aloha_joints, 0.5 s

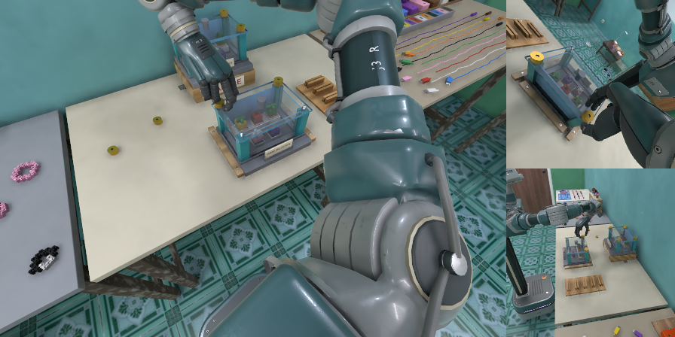R joints 116 45 -119 84 127 -115 -150, 469 -260 120, 0 1 -100, -99 -12 0, 32, tips 15 23 124, 24 70 125, 6 70 125, -10 41 66, -21 40 59. Torso joints 526. Base. Head -41 57. Camera 106 -49 454, 41 -36 -84, -65 -76 0
[2.031, 0.781, -2.071, 1.469, 2.215, -2.014, -2.623, 0.33, 0.015, 0.023, 0.124, 0.024, 0.070, 0.125, 0.006, 0.070, 0.125, -0.010, 0.041, 0.066, -0.021, 0.040, 0.059, 0.526, 0.000, 0.000, 0.000, -0.714, 0.991]

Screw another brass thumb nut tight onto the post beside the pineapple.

[2.037, 0.767, -2.088, 1.474, 2.204, -2.011, -2.667, 0.25, 0.015, 0.029, 0.124, 0.023, 0.064, 0.125, 0.006, 0.064, 0.125, -0.010, 0.041, 0.066, -0.021, 0.040, 0.059, 0.527, 0.000, 0.000, 0.000, -0.713, 0.991]
